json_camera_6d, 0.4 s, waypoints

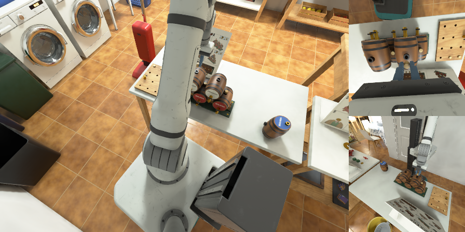R 124 -276 803, 1 49 87, -90 -38 23, 16. Base. Head -55 61. Camera 833, 0 -49 -87
{"arm": {"position": [0.124, -0.276, 0.803], "rotation": [-0.444, 0.782, -0.438, -0.896, -0.383, 0.225], "gripper": 0.016}, "base": [0.000, 0.000, 0.000], "head": [-0.960, 1.064]}

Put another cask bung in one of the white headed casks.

{"arm": {"position": [0.123, -0.269, 0.811], "rotation": [-0.444, 0.785, -0.431, -0.896, -0.385, 0.222], "gripper": 0.000}, "base": [0.000, 0.000, 0.000], "head": [-0.960, 1.064]}
